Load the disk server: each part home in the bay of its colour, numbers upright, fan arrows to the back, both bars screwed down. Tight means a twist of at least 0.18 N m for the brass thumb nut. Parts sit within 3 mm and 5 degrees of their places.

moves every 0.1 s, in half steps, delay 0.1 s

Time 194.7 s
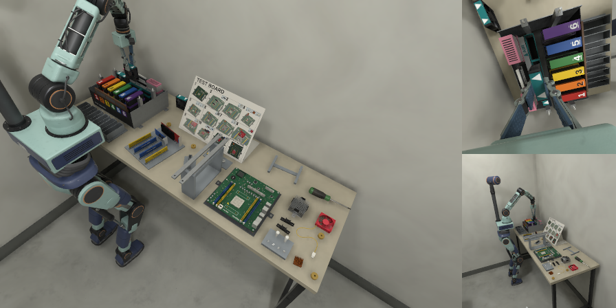C548 R382693574500600500444500417024e393585496

R500548500
R500546500
R500536500
R500530500e508514509
R500528500e508514509
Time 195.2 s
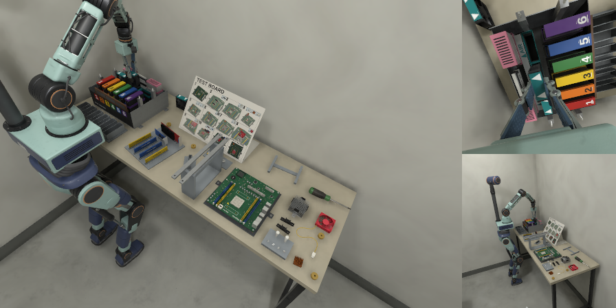C548 R382704574500600499444499417024e394590500

R500528500e505514509
R500528500
R501530498
R500530500
R500526500
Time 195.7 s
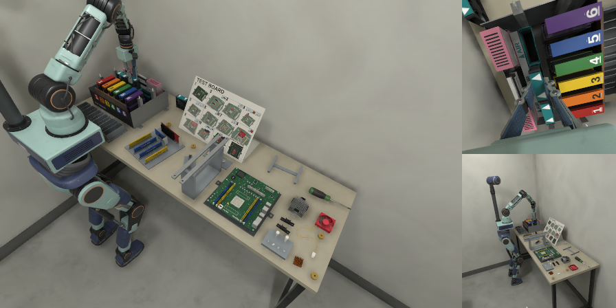C548 R382713574500600499444499417024e395594503

R500524500
R501530498
R501538498
hold
hold
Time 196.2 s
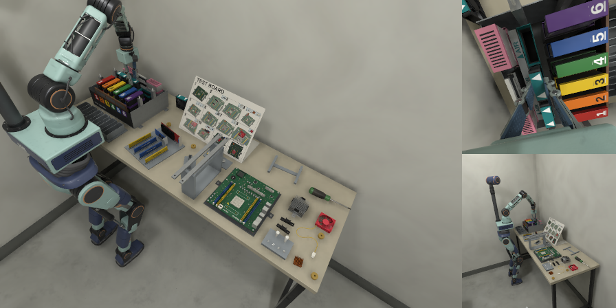C548 R382715574500600500444500417024e395595505

R500524500
R500514500
R500506500
R500500500498500499510
R500500500498500499509
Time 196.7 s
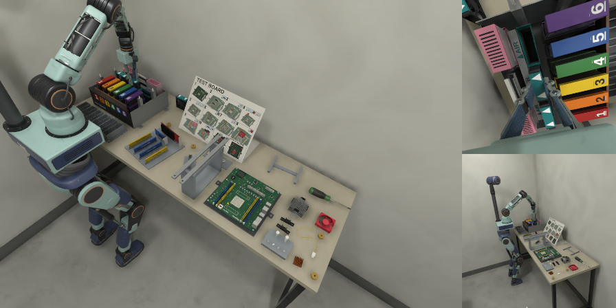C548 R382715574500600500444500417024e395594504

hold
hold
R500498500
hold
hold
hold
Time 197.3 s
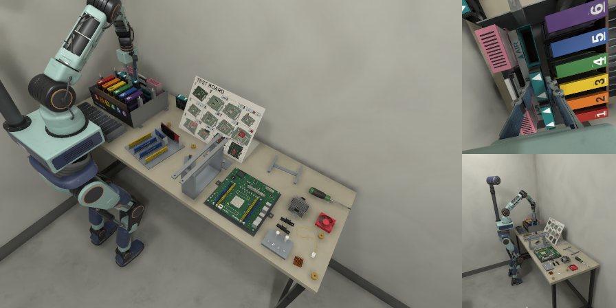C548 R382715574501600499444500417033e394594504

R500486500
R500470500e505488487
R500456500
R506454499500500500509
R517466498
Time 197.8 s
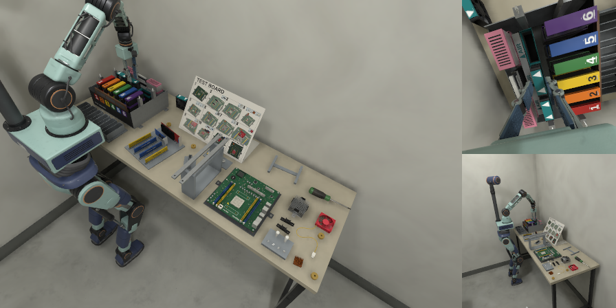C548 R383707574501600499444500417033e395592502

R538482497
R571494494499498502500
R597498492
R613502489500496500500e551518477
R618502488
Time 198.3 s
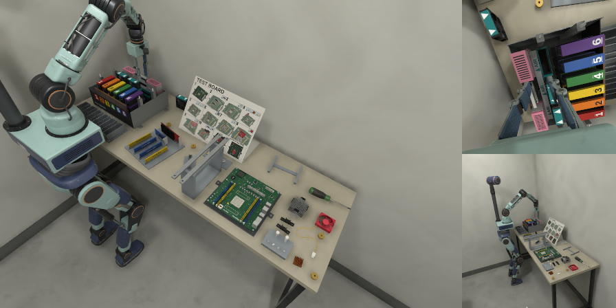C548 R400704573500600499445499417042e400591497

R624502488500496500500
R620504490500496500500
R620510490500496500500
R618520488e547544489
R608536488501498498500e548552494
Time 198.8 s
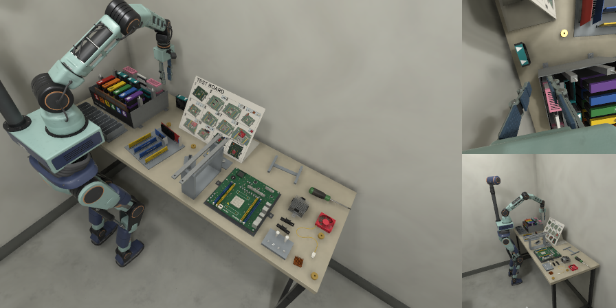C548 R433705570500600499448499414042e413598493

R590548492501496498500
R558558494
R532562497
R510546500
R502530501
